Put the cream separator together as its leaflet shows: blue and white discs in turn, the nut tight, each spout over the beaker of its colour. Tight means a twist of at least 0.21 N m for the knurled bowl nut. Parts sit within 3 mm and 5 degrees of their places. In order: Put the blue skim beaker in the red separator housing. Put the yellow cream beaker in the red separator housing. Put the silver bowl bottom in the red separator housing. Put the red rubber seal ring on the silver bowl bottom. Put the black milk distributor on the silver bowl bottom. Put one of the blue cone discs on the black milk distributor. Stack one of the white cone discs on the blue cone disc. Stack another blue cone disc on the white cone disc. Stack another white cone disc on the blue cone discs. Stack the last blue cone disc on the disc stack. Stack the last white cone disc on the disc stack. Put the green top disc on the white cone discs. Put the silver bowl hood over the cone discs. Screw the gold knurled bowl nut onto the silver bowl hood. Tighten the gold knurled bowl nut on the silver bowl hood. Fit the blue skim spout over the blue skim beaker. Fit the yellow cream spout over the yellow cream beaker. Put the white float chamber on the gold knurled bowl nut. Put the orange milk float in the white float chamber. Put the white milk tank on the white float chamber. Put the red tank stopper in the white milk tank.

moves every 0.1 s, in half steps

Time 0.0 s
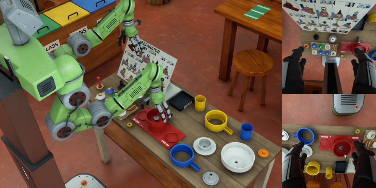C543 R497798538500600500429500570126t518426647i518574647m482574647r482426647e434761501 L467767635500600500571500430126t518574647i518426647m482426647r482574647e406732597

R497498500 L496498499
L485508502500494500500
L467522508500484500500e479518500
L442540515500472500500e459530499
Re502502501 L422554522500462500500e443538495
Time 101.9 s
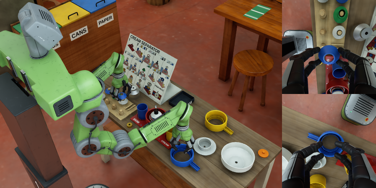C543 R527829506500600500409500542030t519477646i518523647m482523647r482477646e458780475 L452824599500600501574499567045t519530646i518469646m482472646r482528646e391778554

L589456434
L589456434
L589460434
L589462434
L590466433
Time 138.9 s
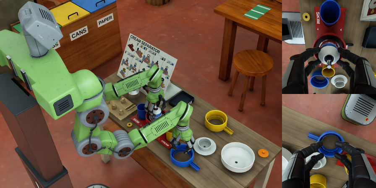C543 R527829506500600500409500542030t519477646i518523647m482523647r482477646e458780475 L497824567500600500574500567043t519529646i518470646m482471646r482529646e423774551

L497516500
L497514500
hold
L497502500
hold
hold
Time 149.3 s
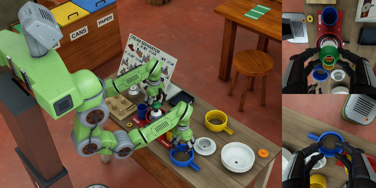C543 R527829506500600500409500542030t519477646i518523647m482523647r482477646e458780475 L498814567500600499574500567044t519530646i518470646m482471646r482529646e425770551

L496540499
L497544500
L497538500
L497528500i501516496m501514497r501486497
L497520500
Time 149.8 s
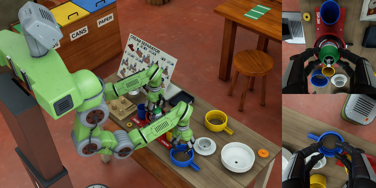C543 R527829506500600500409500542030t519477646i518523647m482523647r482477646e458780475 L498823567500600499574501567044t519530646i518470646m482471646r482529646e423774551

L497516500
L497508500
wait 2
Li501516496m501514496r501486496
Lt499491498i501512498m501511498r501489498
L497500500t500497499i500504499m500504499r500496499
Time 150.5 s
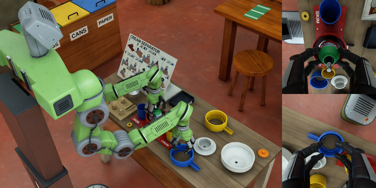C543 R527829506500600500409500542030t519477646i518523647m482523647r482477646e458780475 L497826567500600499574500567044t519530646i518470646m482471646r482529646e423775551

Lt500501500i500499500m500499500r500501500
L497500500t500501500i500499500m500499500r500501500
Lt500502500i500499500m500498500r500502500
Lt500502500i500498500m500498500r500502500
L497494500t500506500i500494500m500494500r500506500
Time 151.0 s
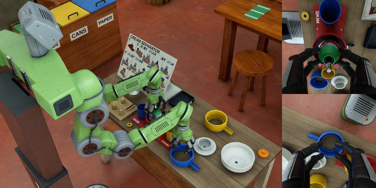C543 R527829506500600500409500542030t519477646i518523647m482523647r482477646e458780475 L497826567500600499574500567049t519533646i518467646m482469646r482531646e423775551

L495476506500496500500t500510500i500489500m500488500r500512500
L490456515502492501500i500491500m500490500
L480444538500478500500
L467446562500464500500
L456462584500450500500
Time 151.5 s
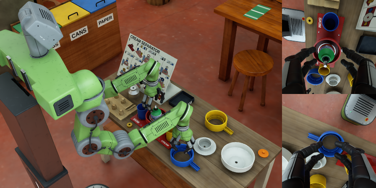C543 R527829506500600500409500542030t519477646i518523647m482523647r482477646e458780475 L494816574500600500564500577069t519543646i518458646m482458646r482543646e422773554

L451478596502444501500
L449494601502442501500
L450502603502442501500
L450512600500442500500
L449518599500442500500
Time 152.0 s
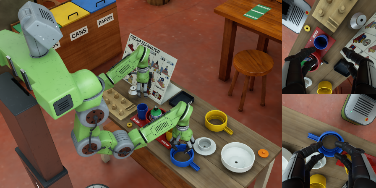C543 R527829506500600500409500542030t519477646i518523647m482523647r482477646e458780475 L483815597500600500523500597069t519543646i518457646m482458646r482543646e417774564

L450524597500442500500
L450528597502442501500
L451532596502444501500
L452536591502446501500
L457540582501452498500
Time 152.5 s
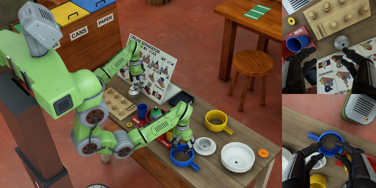C543 R527829506500600500409500542030t519477646i518523647m482523647r482477646e458780475 L470823624499600499468500595069t519543646i518457646m482458646r482543646e413775575

L464542569501458498500
L475540547503472500500
L485532527503484500500
L492518509
L497504500501498498500
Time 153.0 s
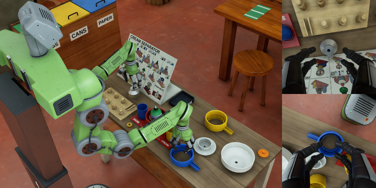C543 R527829506500600500409500542030t519477646i518523647m482523647r482477646e458780475 L464832635500600499447500585069t519543646i518457646m482458646r482543646e411775580

hold
hold
hold
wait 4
L500498497
hold
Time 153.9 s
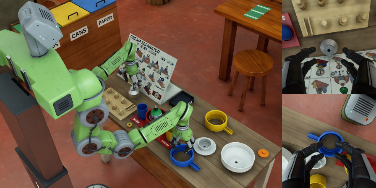C543 R527829506500600500409500542030t519477646i518523647m482523647r482477646e458780475 L464832635500600500447500585069t519543646i518457646m482458646r482543646e411775580

hold
hold
L498518499
L498538499
L497552497
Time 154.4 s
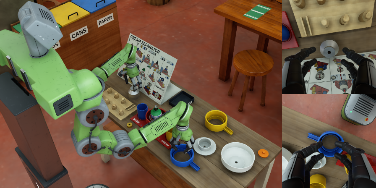C543 R527829506500600500409500542030t519477646i518523647m482523647r482477646e458780475 L464837635500600500447500585069t519543646i518457646m482458646r482543646e411776580

L498554499
L498554499
L497550497
L497536497
L497524497
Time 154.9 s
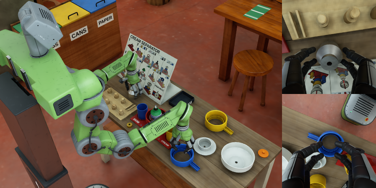C543 R527829506500600500409500542030t519477646i518523647m482523647r482477646e458780475 L464850635500600500447500585069t519543646i518457646m482458646r482543646e411776580

hold
L498502499
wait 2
L498500499t499497500i500503500m500503500r500497500
Lt499495500i500505500m500505500r500495500
L498500499t500495500i500505500r500495500
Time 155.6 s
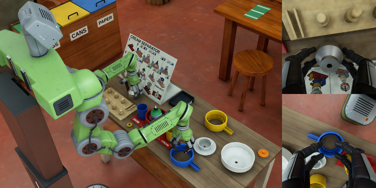C543 R527829506500600500409500542030t519477646i518523647m482523647r482477646e458780475 L464851635500600500447500585065t518540646i518459646m482460646r482541646e411776580

Lt500495500i500505500m500505500r500495500
Lt501500500i500505500m500505500r500495500
Lt500501500i500505500m500505500r500495500
Lt500499500i500501500m500501500r500500501
Lt500493499i500507499m500507499r500492499
Lt500487498i500515497m500515497r500484497
L498496499t500484497i500521495m500521495r500478495
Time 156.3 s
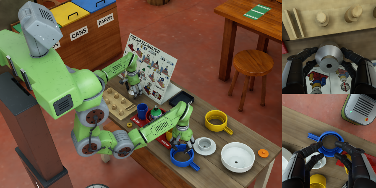C543 R527829506500600500409500542030t519477646i518523647m482523647r482477646e458780475 L464851635500600500447500585057t519537646i518464646m482464646r482536646e411776580

L500484494
L503468487m500520496
L512450471
L522434450
L531426434
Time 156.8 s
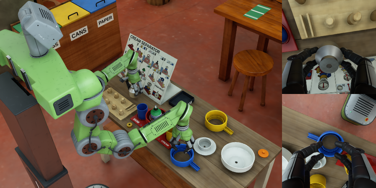C543 R527829506500600500409500542030t519477646i518523647m482523647r482477646e458780475 L467842630500600500447500585055t519536646i518465646m482465646r482535646e411778576

L534424424
L537426421
L540430418
L539432415499500502500
L539434415
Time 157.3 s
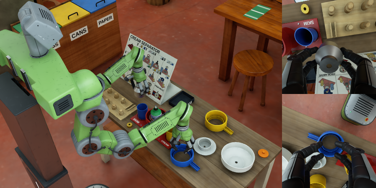C543 R527829506500600500409500542030t519477646i518523647m482523647r482477646e458780475 L476826612501600501447500585055t519536646i518465646m482465646r482535646e414778567

L539436415
L541438414
L541438411
L542442409
L542446409
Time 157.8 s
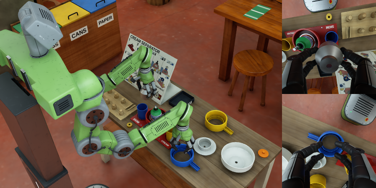C543 R527829506500600500409500542030t519477646i518523647m482523647r482477646e458780475 L487809587500600501447500585055t519536646i518465646m482465646r482535646e420773559

L542452409
L538462414
L533478425
L521498449
L511512472
